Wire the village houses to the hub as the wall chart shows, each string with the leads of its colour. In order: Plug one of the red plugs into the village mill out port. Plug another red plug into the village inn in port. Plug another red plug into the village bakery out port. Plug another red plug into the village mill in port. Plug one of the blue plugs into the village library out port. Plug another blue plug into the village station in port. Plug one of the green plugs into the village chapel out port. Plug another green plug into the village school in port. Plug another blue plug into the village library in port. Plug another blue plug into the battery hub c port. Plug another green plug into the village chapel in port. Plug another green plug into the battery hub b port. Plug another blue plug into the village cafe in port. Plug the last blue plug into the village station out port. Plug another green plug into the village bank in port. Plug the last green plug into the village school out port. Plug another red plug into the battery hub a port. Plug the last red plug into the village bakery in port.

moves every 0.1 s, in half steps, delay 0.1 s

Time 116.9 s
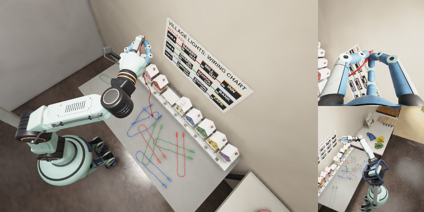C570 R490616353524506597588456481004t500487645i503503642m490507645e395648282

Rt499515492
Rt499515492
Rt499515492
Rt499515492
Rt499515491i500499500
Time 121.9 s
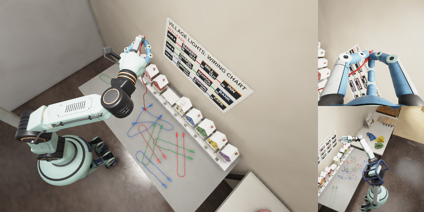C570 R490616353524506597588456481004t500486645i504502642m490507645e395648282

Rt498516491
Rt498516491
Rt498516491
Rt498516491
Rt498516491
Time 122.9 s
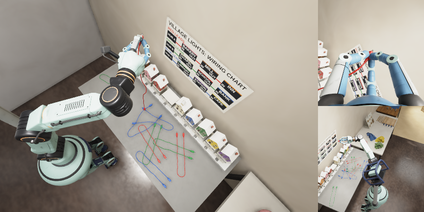C570 R487618354522509597588456484004t500486645i504502642m490507645e395648282

R463520522488494501500t498516491
R461522525486492498500t498516491
R458522527488492499500t498517491i498499499m516481485
R458524527488490501500t498516491i500500499m515481486
R457522525488490499500t498517490i499499499m516481485
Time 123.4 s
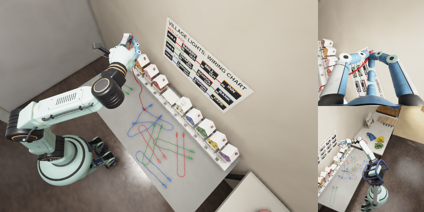C570 R477624361517519597589454494004t500487645i504502642m490507645e388646283

R459522525488490499500t498516491i500499500m515481486
R458522527490490499500t498516490i498499499m516481485
R458522527490490499500t498515491i500499500m515481486
R458522527490490499500t498515491
R459524525492490499500t498517490i497498498m517480484
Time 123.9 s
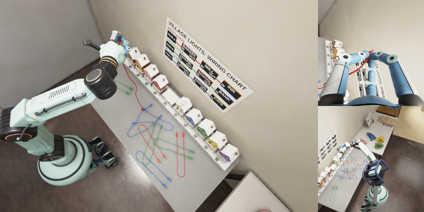C570 R465630368508528596588453506004t500487645i504502642m490507645e383645283

R459524525492488499500t498515492i499500500m515481486
R457530523492488501500t498515492
R458540517492490503500t498515492
R467534510494492503500t498516491i498499499m516481485
R483516504496496503500t498518489i496497497m518479483
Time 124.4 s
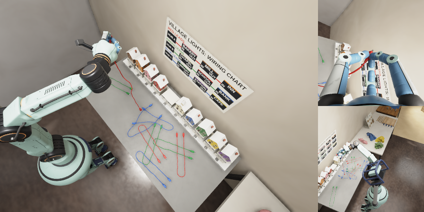C570 R453639374499534594587454518004t500486645i504502642m490507645e377644283

Rt498517490i497499498m517480484
Rt498515492i499500500m515481487
Rt498515492m515481486
R500500500t498515492
R488520501498498500500t498515491
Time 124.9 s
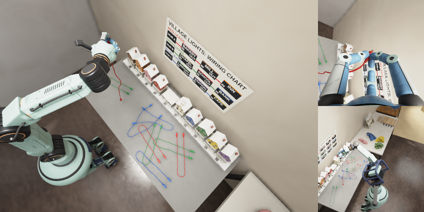C570 R452640375497536593587455519004t500486645i504502642m490507645e377644282

R468550500494494501500t498515491
R452574498490492501500t498515491
R448584494488490499500t498517490i497498498m517480484
R449590490488490497500t498519489i494497496m520479481
R449592490489490495500t498521487i492495494m522478479
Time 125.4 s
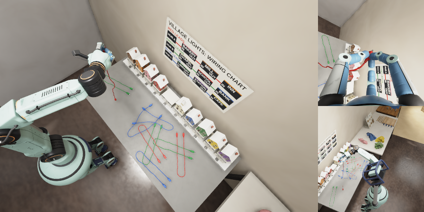C570 R442657374492542591586456528004t500487645i504502642m490507645e369642279

R449592490489490493500t498521487
R449592490489490493500t498521488i493496495m521478480
R451592492489490495500t498520489m520478481
R453592492488490497500t498519489
R460590499486492500500t498519489
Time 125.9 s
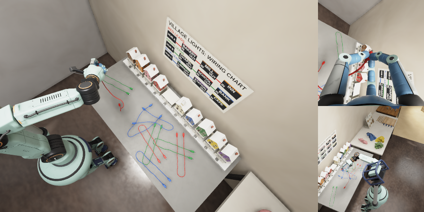C570 R427682371487550586580454539003t500487645i503502641m490507645e360642274

R469590510486494502500t498520488m520478480
R483588526485496506500t498520488
R497588538485498508500t498520488i494497496
R508586547485502506500t498520488
R513584556485506504500t498520488
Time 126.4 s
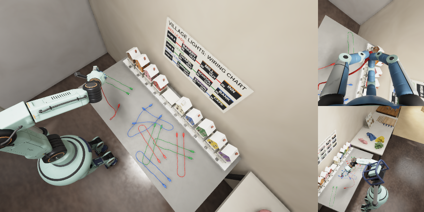C570 R422707377481560578580463548003t500487645i503502641m490507645e366642276

R517584561486508502500t498520488
R519582561486510500500t498520488
R518584563486514498500t498520488
R518582563488518497500t498520488i495497497
R518582563489522495500t498520488m520477480
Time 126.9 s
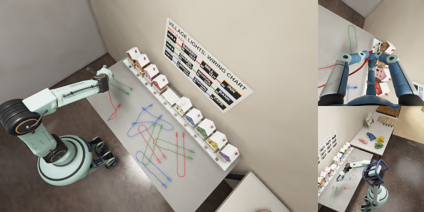C570 R426731393487570570584470545003t500487645i503502641m490507645e381645290

R519584561489524493500t498520488
R517582561491526493500t498520488
R516582562493530491500t498520488
R516582562495532489500t498520488
R516582562499534490500t498520488
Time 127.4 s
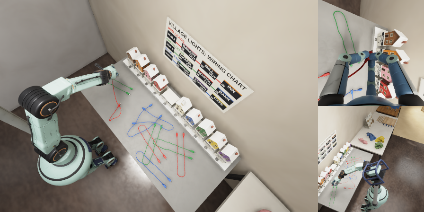C570 R431754410508577564591468527003t500487645i503502641m490507645e389653307

R517578559501536488500t498520488i496498497
R515572554503534488500t498520488
R514568552508534487500t498520488
R514566552512534487500t498520488m519477480
R511564554516534488500t498520488i496498498
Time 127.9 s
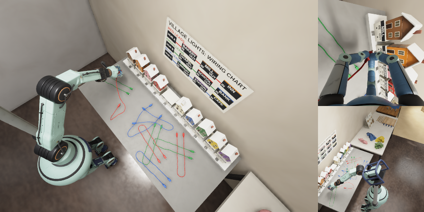C570 R435776424535573559591458498003t500487645i503502641m490507645e392666328

R512562550518532486500t498520488
R510558546522532487500t498520488
R511554542524530487500t498520488
R513550540524526487500t498520488
R519544539524522489500t498520488
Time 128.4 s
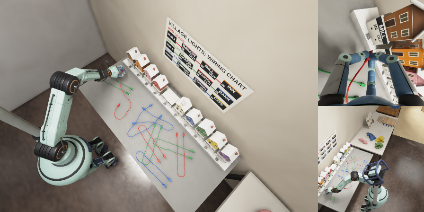C570 R439792437559558557581452465003t500487645i503502641m490507645e390685346

R522534535523518491500t498520488
R523524529519514494500t498520488
R521514525515508496500t498520488
R516508516508504497500t498518489i498499498m518478482
R511504509504502499500t498516491i499500500m516480485
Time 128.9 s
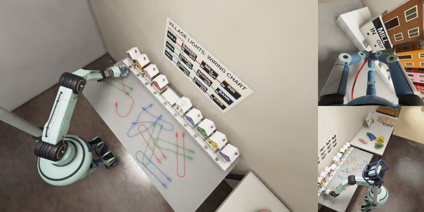C570 R444799445569544557572455448003t500487645i503502641m490507645e390701355

R507500505502502498500t498514492i501501501m514482487
Rt498515492m515481486
Rt498515492
R500500502t498515492
Rt498515492
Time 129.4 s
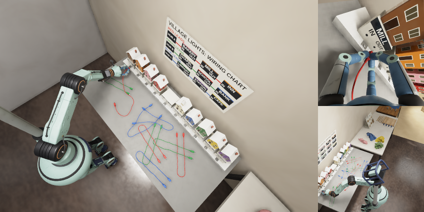C570 R445799446570543557571455447004t500486645i504503642m490507645e390704356

Rt498515492
Rt498515492
Rt498515492
Rt498515492
Rt498515492
R504500500500498502500t498515492
R508500501495498505500t498515492
R512500501491496507500t498515492
R514498504491496509500t498515492i499500500
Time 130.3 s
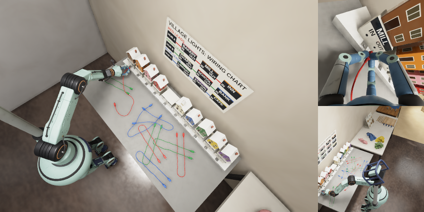C570 R446799446568546557573455449004t500486645i504503642m490507645e391703356

R513498506493496509500t498515492
R509500505t498515492
R507500505t498515491
R507500507t498515491
R507500507t498515492
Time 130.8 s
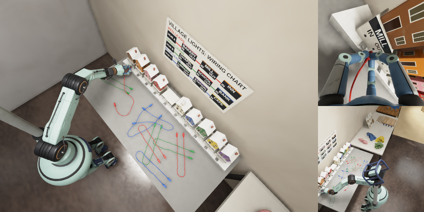C570 R449799448565552556576457452004t500486645i504502642m490507645e393703355

R507502505t498515492
R507502505t498515492i499500499
R507502507t498516491i498499498m516481485
R509502509t498518490i495497497m518480483
R511504509t498520488i493496495m521478480
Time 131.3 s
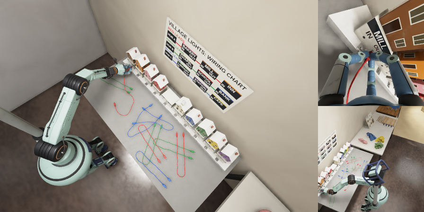C570 R450800449565552556576457452004t500486645i504503642m490507644e393704355

R513504510t498521488i492495495
R515504512t498520489m519479482
R515504512t498519489
Rt498519489i493496495
R509504507i485491487m523486483
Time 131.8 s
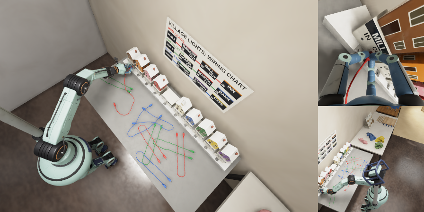C570 R452799450564552556576457452004t500487645i503502641m490507644e394705355

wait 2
R507504505t500510495i492495494m513491492
R505504505t500501500i499499500m501499500
R504504502t500498500i502501500m498500500
R502504500t500496500i504502501m497501500
R500498498t500491500i512507502m492503500
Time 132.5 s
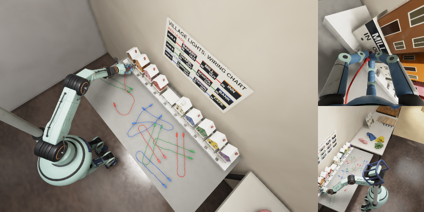C570 R452799450565552556576457452006t500485645i503502641m489508645e394705355

R495490495t500489501i515508504m490504501
R489478491i513507504
R486470486500498500500t500497501i509505503m495502501
R487470474500494500500i505503502m498501501
R487476462500490500500
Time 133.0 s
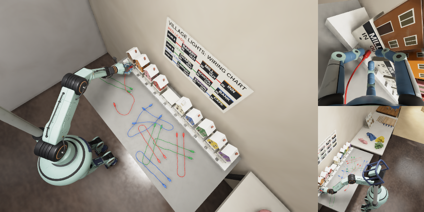C570 R450795448564552557577457453032t500474646i518511645m479512646e393700353

R486482450498484500500i502501501
R486486438498478502500
R484490432498474502500
R485492428498474502500
R485492424498472502500
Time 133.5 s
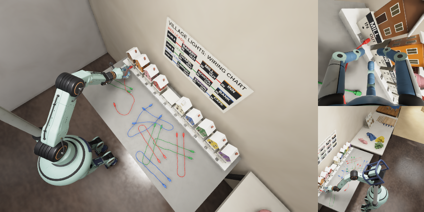C570 R446790434554552566584456467034t500475646i521512647m478513646e396686344

R483494423498470502500
R482500419498470502500
R482506415498468502500
R481510409496466501500
R481512407496464501500
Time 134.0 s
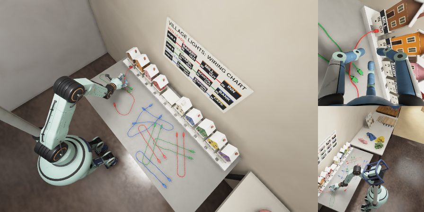C570 R440790413533554577590457491034t500475646i521512647m478513646e402676332

R479514407496464501500
R479514407498464502500
R479514407498464502500
R482514405496464501500
R482514405496464501500
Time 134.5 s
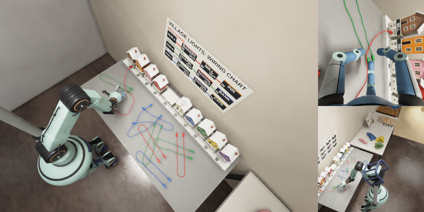C570 R434793387506557582588458522034t500475646i521512647m478513646e413672320

R481514407496462500500
R481516409496464500500
R480518415496466500500
R482524437498472500500
R487528460498478500500
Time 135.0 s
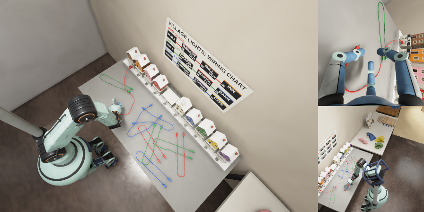C570 R427796362480559578576459550034t500475646i521512647m478513646e423673307

R492526485498486500500
R496518500
R497512506
R498510504
R500506502
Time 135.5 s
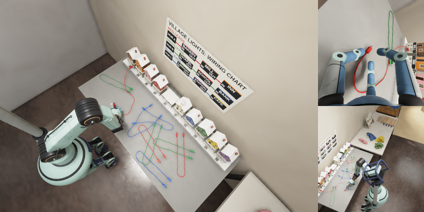C570 R424802357472560575571460558034t500475646i521512647m478513646e428678307

hold
hold
hold
hold
R502514518
R502528534
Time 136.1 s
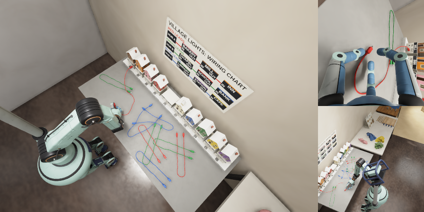C570 R424803358472560575571460558034t500475646i521512647m478513646e428678307

R496532536
R492526529i499499500
R494520517500500500500t500503499i495497498m505497498
R497516510t500504500i496498500m504498500
R500514504
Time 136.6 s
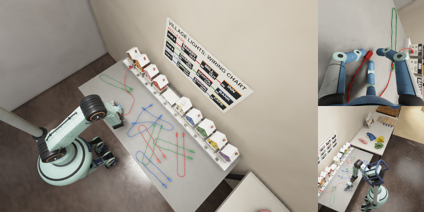C570 R423810365472560575570460559028t500479645i519511646m481512646e429685314

R501512504t500500502i498499501m501498501
R502512502t500499502i497498500m501497501
Rt500499503i496497500m501497501
Rt500499503i496497500m501496501
R501510504t500499503i496498500m501496501
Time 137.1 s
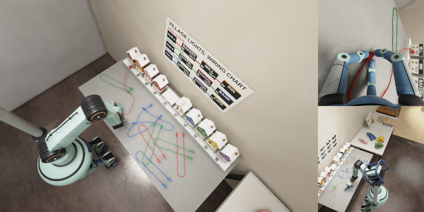C570 R423811365472560575570460559016t500486644i515508647m487511646e430686314

Rt500494502i496498500m497498500
Ri495498500m497498500
Ri496498500
Rt500494503i495497500
Rt500494503i495497500
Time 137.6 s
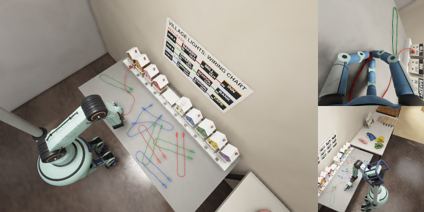C570 R423811366472560575570460559011t500487643i509506647m488510646e430686314

Ri499499499
Rt500497502i496497497m501496499
Rt500500501i492495494m505494497
Rt500502500i489494493m508492495
hold
R500502500
R500494500m507493496
R500484500
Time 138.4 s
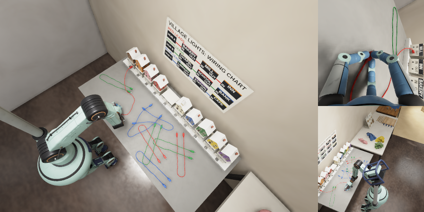C570 R423811366472560575571460559008t500487644i507504646m489509645e430686314

R500472500t500504498i494497497
R500468500t500503498i501500500m504497498
R500470500i502501501
R500476500
R500484500i500500501m503496498
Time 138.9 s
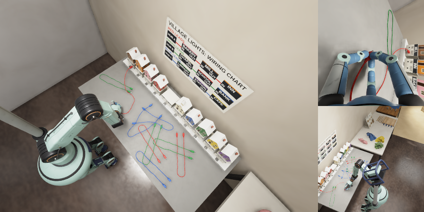C570 R423803366472560575570460559007t500485644i505503644m489508645e426680312

R500492500
hold
Rt500504499i500499500m504495498
hold
R500498500t500506498i498498499m506494497
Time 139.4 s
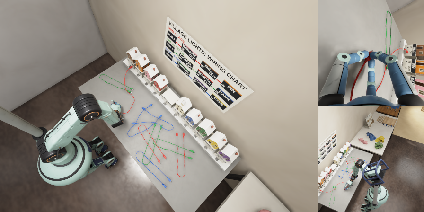C570 R423802366472560575570460559007t500485645i505502645m488508645e425678312

R495488505502502502500t499511494i492494495m512490492
R491474511504504502500t499514492i489492492m515488489
R486458518505506505500
R479442526507508507500t499514492i490493493m516488489
R474426533509510507500t499514492i490493494m515487489
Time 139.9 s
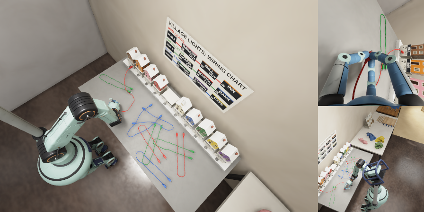C570 R421795369473557578574460555004t500487644i504501644m490508645e421674311

R469416538513512506500t499514492
R467410542516510504500
R467408542518510504500t499515492i490493493m516486488
R469408540518510502500t499516491
R469408540520508500500t499516491
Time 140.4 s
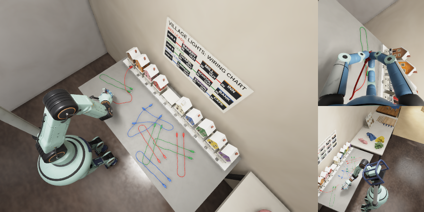C570 R413771380479546587580458542004t500487644i503501645m490508645e405660308

R469408542520508500500t499515492i492494494m515486489
R469408542522508501500t499516491i491493493m516485488
R469410540522506501500t499518489i488491491m518484485
R469408540524506501500t499516491i491493494m516485488
R469408540524506503500t499516491
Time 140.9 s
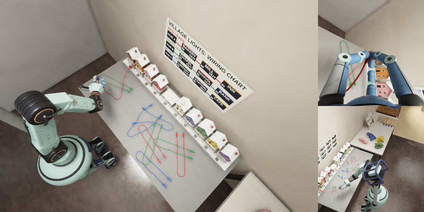C570 R404745392486529595583451527004t500487644i503501645m489508645e389650301

R469410540524506505500t499518489i489492492m518483485
R477426539521508507500t499520488i486490490m521482483
R487444539517510508500t499521487i485490489m522481482
R502474536511514511500t499521486i486490489m522481481
R518504532504518513500t499516490i493494495m516484487
